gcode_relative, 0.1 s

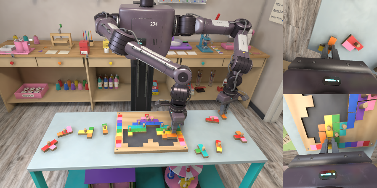R 481 117 39, 0 -1 -100, -100 0 0, 10. L 337 428 28, -1 0 -100, 36 -93 0, 11. Base. Camera 1133 -96 651, -84 7 -53, 6 100 3

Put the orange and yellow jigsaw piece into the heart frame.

T1 G91 G1 X-0.2 Y0.1 Z-1.7 A0.0 B0.0 C0.0 S0.5
T2 G91 G1 X0.0 Y0.0 Z0.0 A0.0 B0.0 C0.0 S0.5
